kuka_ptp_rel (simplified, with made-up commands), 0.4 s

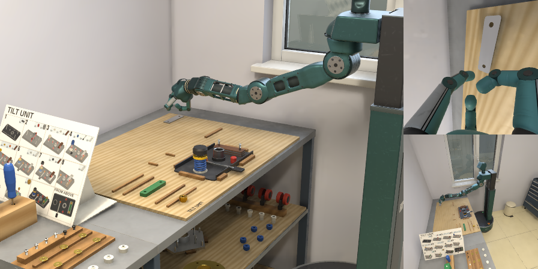R joints 2 59 34 -49 -21 -116, 850 -63 858, 65 -4 -76, -67 43 -60, 10, tips 0 0 153, 17 10 113, -17 10 113. Torso joints 525. Base. Camera -613 2077 1629, 49 -81 -33, -85 -52 0

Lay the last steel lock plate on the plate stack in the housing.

PTP_REL {A1 0.01, A2 -0.16, A3 1.37, A4 2.10, A5 -0.83, A6 -2.27}
GRIP(9.7)
SET_torso({t1 -24.3})
